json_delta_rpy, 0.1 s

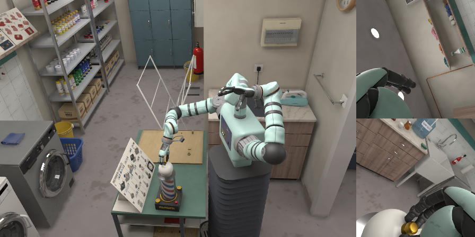R 440 33 1213, 0 0 -100, 70 71 -1, 17, tips 14 23 104, 21 52 105, 4 54 105. L 156 258 1711, 81 54 -21, -58 69 -44, 81, tips 13 10 103, 18 -89 104, 3 -90 105. Base. Camera 511 1226 2340, -11 -81 -57, -98 18 -6

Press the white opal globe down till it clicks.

{"right": {"position": {"x": -0.1, "y": 0.0, "z": -1.9}, "grip": 0.21}}
